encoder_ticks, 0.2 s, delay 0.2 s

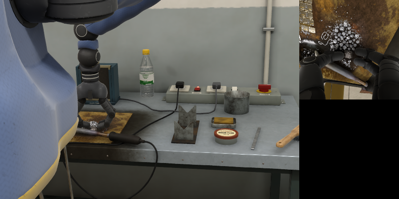R joints 96 20 -120 103 -62 -1 -109, 701 -37 11, 0 -1 -100, 18 -98 1, 27, tips 0 -26 159, 15 24 160, -15 24 160. Torso joints 692. Camera -696 -507 555, 94 18 -29, 18 -98 -3
3143,2276,680,3226,1344,2037,812,27,0,-26,159,15,24,160,-15,24,160,692

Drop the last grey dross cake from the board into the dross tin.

3140,2279,678,3225,1348,2032,807,28,0,-26,159,15,24,160,-15,24,160,692
